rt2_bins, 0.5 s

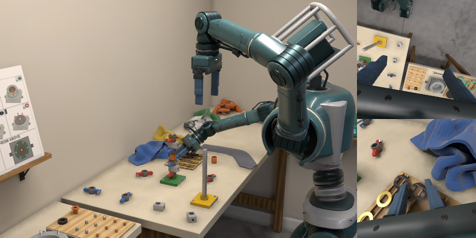R 678 -277 846, 58 58 -57, 70 -71 -1, 33. L 286 303 1308, 0 0 -100, 0 100 0, 110. Base. Camera -173 1443 1605, 42 -86 -29, -90 -44 0

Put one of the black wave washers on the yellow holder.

0 128 128 145 128 127 128 184 128 128 128 128 128 128 0 128 128 128
